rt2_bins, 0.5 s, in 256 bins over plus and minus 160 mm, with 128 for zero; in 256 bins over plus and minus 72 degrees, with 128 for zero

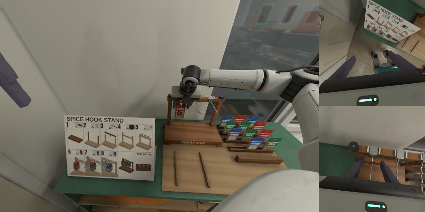R 538 -413 1004, 41 -26 -87, -55 -84 0, 67. L 414 151 1279, 0 0 -100, 0 -100 0, 128. Base. Head -30 36. Camera 146 -44 1385, 70 -41 -59, -50 -87 0

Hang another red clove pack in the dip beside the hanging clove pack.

0 112 135 170 128 128 128 122 128 128 128 128 128 128 0 128 128 128 128 128
